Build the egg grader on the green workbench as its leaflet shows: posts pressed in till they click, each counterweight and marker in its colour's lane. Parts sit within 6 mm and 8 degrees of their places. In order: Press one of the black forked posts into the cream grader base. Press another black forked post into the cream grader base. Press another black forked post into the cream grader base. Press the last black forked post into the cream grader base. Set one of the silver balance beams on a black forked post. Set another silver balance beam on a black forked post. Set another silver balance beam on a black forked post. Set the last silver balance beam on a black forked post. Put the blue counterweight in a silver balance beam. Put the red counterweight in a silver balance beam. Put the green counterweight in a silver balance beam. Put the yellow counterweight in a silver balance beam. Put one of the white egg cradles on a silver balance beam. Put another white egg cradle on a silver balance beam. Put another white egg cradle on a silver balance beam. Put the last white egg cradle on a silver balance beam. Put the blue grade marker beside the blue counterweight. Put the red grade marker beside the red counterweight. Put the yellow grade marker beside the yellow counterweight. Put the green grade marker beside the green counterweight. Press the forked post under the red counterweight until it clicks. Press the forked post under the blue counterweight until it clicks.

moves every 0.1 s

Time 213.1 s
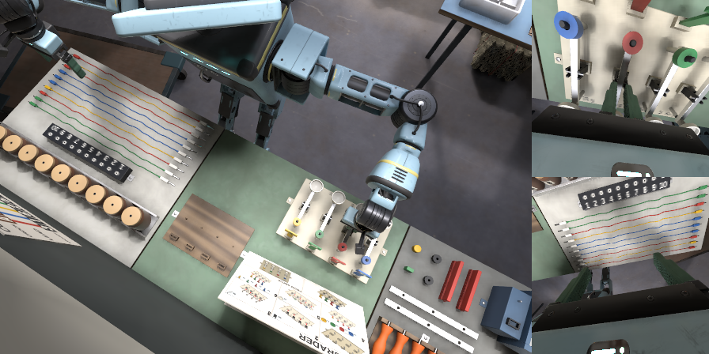C572 R358687397500600500412500548110e333668461 L572759293500600501413500550013e601689362

hold
L500503499
L500506499
L500507499
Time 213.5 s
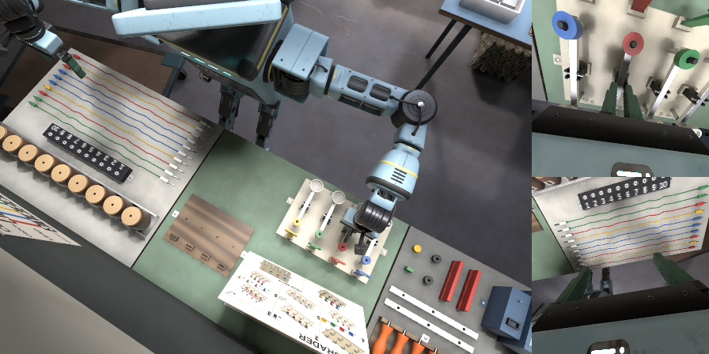C572 R358687397500600500412500548110e333668461 L572761292500600501413500550013e601689361

L500507500
L500508500
L500508500
L500510500
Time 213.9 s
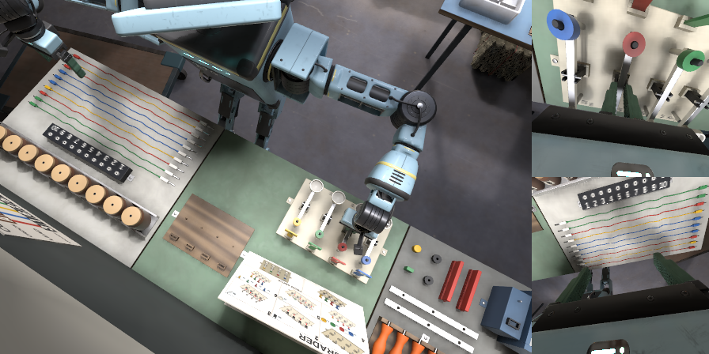C572 R357687397500600500412501548110e333668461 L572763292500600501413500550013e601689361

L500514500
L500517500500500500500
L500520500
hold
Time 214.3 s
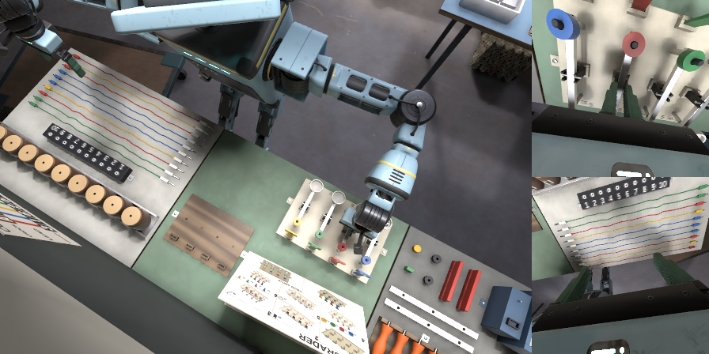C572 R357687398501600500412501548110e333668461 L572763293500600500413500550013e601689361

hold
hold
L500514500
L500508500e501504500
L500500500
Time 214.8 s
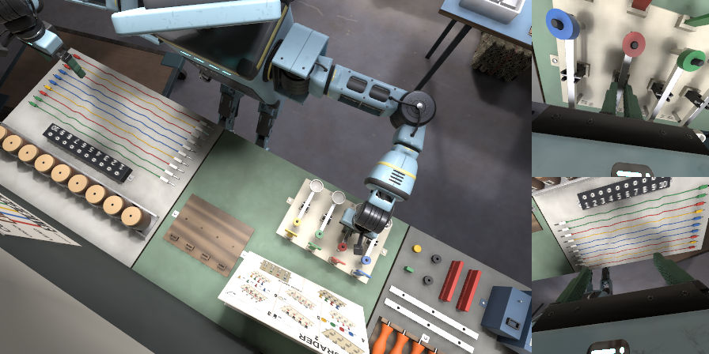C572 R357687397501600500412501548110e333668461 L572763293500600501413500550013e601689361

L500493499
L504487497
L509485495
L521490489
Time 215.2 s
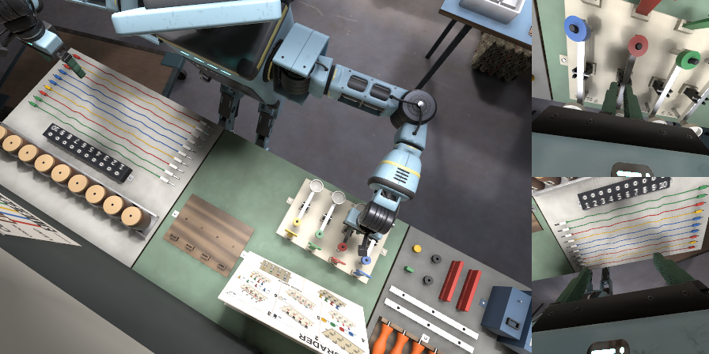C572 R357687397500600500412500548110e333668461 L574759291500600501413500550013e601689362

L532496482
L534500480
L531503483
L521504489
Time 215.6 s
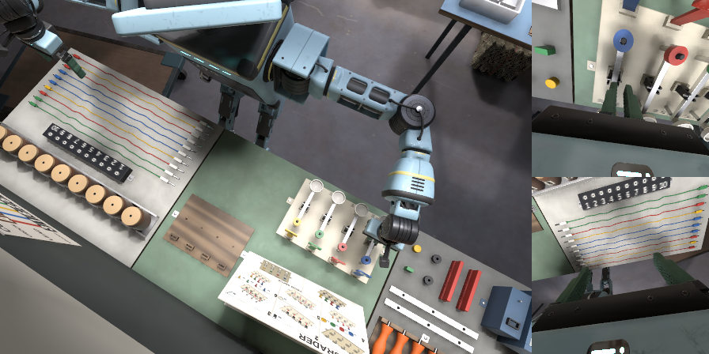C572 R358687397500600500412500548110e333668461 L588758283500600501413499550013e600689358

L511503494
L505502497
hold
hold
hold
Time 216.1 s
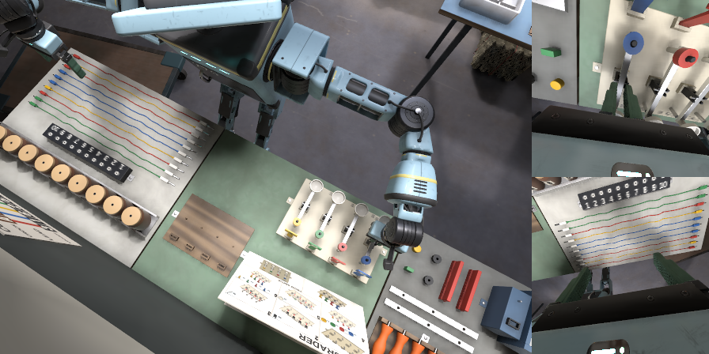C572 R358687397500600500412500548110e333668461 L590759282500600501413500550013e599689357

L499504500
L499507499
L499508499
L500508500
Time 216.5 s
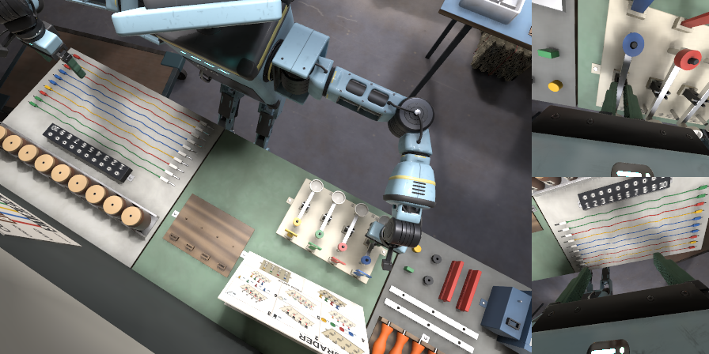C572 R358687397500600500412500548110e333668461 L590761282500600501413500550013e599690356

L500508500
L500508500
L500510500
L500514500
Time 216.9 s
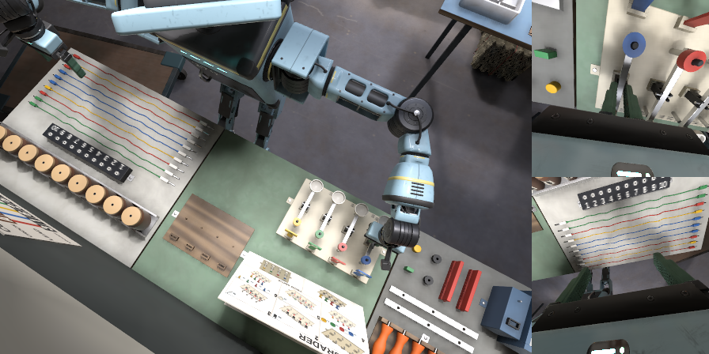C572 R357687397500600500412501548110e333668461 L590763282500600500413500550013e599690356

L501517500
L501520500
hold
hold
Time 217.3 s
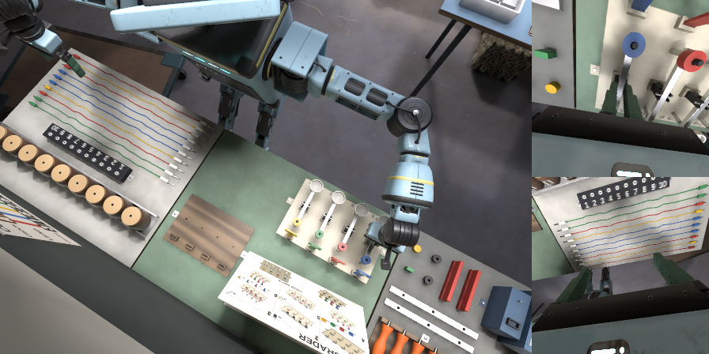C572 R357687398501600500412501548110e333668461 L590763282500600500413500550013e598690355

hold
hold
L500514500
L500508500
L500499500
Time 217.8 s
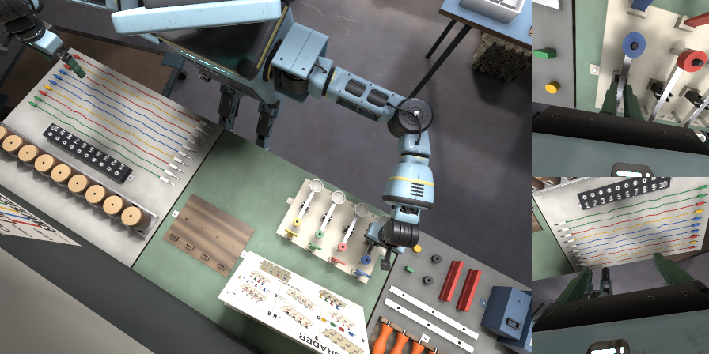C572 R357687397500600500412500548110e333668461 L590763282500600501413500550013e599690356

L500487500
L500469500
L500454501500500500540e504499507
L500445504500500500540e504501508
